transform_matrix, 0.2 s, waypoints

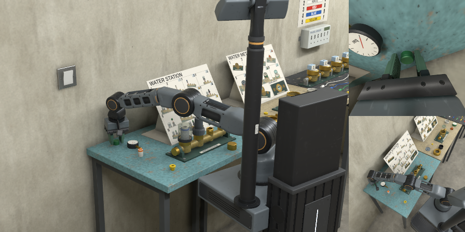R 663 281 23, 16 -3 -99, 18 98 0, 35. Camera -1162 1212 885, 78 -53 -35, -56 -83 0
matrix: -0.970 0.179 0.164 0.663 0.178 0.984 -0.025 0.281 -0.166 0.005 -0.986 0.023; gripper: 0.035

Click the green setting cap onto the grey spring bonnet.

matrix: -0.966 0.194 0.168 0.664 0.192 0.981 -0.031 0.281 -0.171 0.003 -0.985 0.020; gripper: 0.000
